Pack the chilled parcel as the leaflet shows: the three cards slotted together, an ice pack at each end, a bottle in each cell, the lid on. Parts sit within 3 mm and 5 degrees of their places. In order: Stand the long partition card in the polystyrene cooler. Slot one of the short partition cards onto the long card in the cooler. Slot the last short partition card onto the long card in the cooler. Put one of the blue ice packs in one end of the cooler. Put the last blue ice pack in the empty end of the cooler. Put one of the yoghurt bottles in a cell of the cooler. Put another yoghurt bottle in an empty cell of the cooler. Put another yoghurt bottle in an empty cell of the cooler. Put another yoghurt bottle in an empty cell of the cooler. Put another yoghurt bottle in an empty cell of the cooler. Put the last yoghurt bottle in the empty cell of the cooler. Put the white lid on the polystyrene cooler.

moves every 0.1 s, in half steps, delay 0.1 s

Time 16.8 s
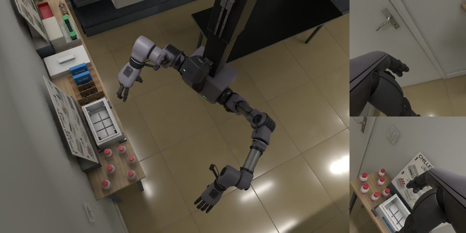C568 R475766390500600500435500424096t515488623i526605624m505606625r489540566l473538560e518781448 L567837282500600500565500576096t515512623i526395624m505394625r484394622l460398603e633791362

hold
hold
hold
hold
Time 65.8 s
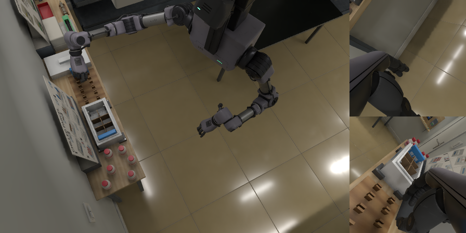C568 R392837448476596483546496411031t515524624i523570626m505570625r489540566l473538559e461798511 L583873385533594501594467509096t515512623i526395624m505394625r484394622l460398603e662829417

R455500587
R464506571502502502500
R477516546
R489520523
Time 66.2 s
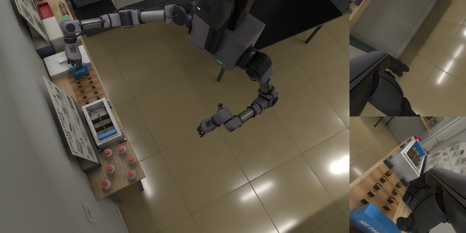C568 R382838468476596484545496411031t515524624i523570626m505570625r489540566l473538559e458791514 L583873385533594501594467509096t515512623i526395624m505394625r484394622l460398603e661829417

R497512507
hold
R500500500500500500500
hold
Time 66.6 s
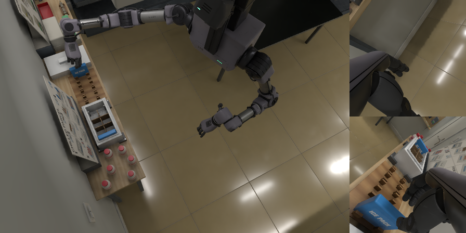C568 R382840470476596484545497411031t515524624i523570626m505570625r489540566l473538559e458791513 L583873385533594501594467509096t515512623i526395624m505394625r484394622l460398603e661829417

hold
R499520496t500498500i500501500m500502500
R497540495500498500500
R499546496
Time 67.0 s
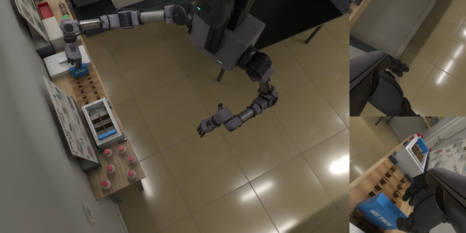C568 R381844470476596484546496411033t515523624i523571626m505571625r489540566l473538559e457792510 L583873385533594501594467509096t515512623i526395624m505394625r484394622l460398603e661829418

R500540498
R500524502
R500508500
hold
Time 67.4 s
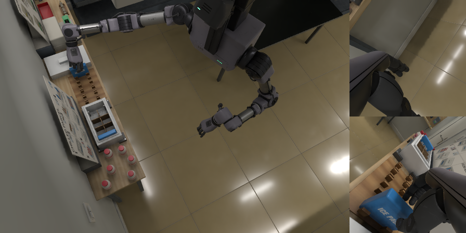C568 R381850469476596484546496411034t515522624i523571626m505571625r489540566l473538559e457793507 L583873385533594501594467509096t515512623i526395624m505394625r484394622l460398603e661829418

hold
Rt500502500i500497500m500498500
Rt500506500i499494500m500495500
Ri499494500m500495500
Rt500505500i499493500m500495500
Rt500504500i499493500m500495500
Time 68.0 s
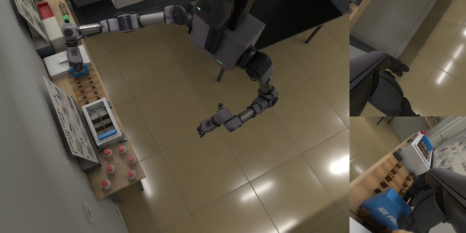C568 R381850469476596484546496411025t515527624i522566626m505567625r489540566l473538559e457793507 L583873385533594501594467509096t515512623i526395624m505394625r484394622l460398603e661829417

Rt500504500i499493500m500495500
Rt500499500i500498499m500494500
Rm500494500
Rt501509498i499493498m500498499
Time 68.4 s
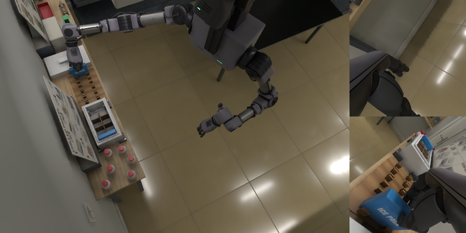C568 R381850469476596484546496411020t515526625i522561626m505561626r489540566l473538559e457793507 L583873385533594501594467509096t515512623i526395624m505394625r484394622l460398603e661829417

Rt501518496i499490498m500497498r500500497l500500498
R500498500t502523493i499489497m500495496
R500480500t502520494i499488496m500493496r500500497l500500497
R500460498r500500497
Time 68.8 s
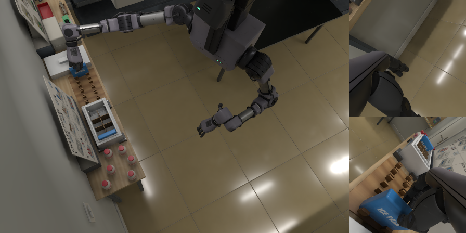C568 R381850469476596484546496411017t515529625i522561626m505561626r489540564l473538558e457793507 L583873385533594501594467509096t515512623i526395624m505394625r484394622l460398603e661829417

R504442489l500500498
R513432473r500500497l500500498
R526436449
R538446428m500493497r500501497l500501498
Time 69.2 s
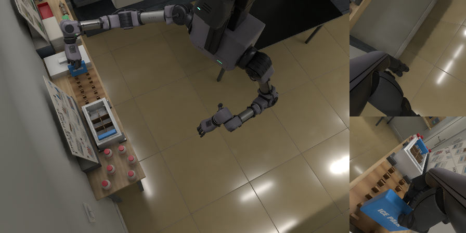C568 R383836465476596484546497411017t514529625i522561626m505561625r489540560l473538555e459792514 L583873385533594501594467509096t515512623i526395624m505394625r484394622l460398603e661829417

R543452417
R543452415
R543456415r500501498l500501498
R545462413
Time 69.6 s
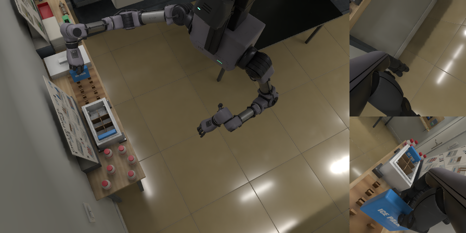C568 R393826447476596484546497411017t514529625i522561626m505561625r488541557l473539553e460796511 L583873385533594501594467509096t515512623i526395624m505394625r484394622l460398603e661829418

R547472412
R548478408
R546486408
R546492408
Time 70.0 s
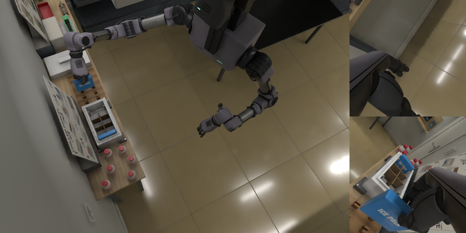C568 R401821430476596484546497411017t514529625i522561626m505561625r488542556l472539551e461801501 L583873385533594500594467509096t515512623i526395624m505394625r484394622l460398603e661829418

R547498412
R542500421
R529506443
R517512464
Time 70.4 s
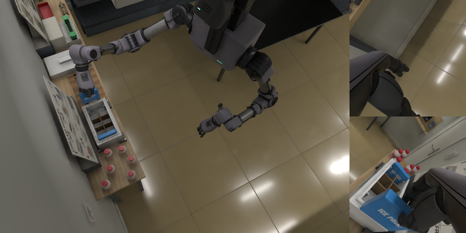C568 R411820411476596484546496411017t514529625i522561626m505561625r488542556l472539551e466808483 L583873385533594500594467509096t515512623i526395624m505394625r484394622l460398603e661829418

R509508484
R503502495500500502500
hold
hold
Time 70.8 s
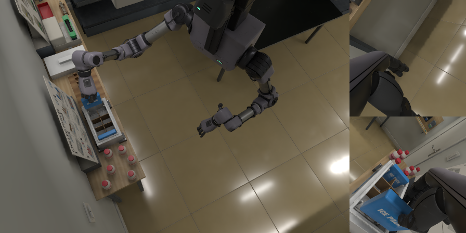C568 R414822406475596484546497411017t514529625i522561626m505561625r488542556l472539551e469810478 L583873385533594501594467509096t515512623i526395624m505394625r484394622l460398603e661829418

R498506500501502496500t503519494i499487495r500501500l500501499
R498512498502502491500
R500518498503502493500
R500522500501500496500
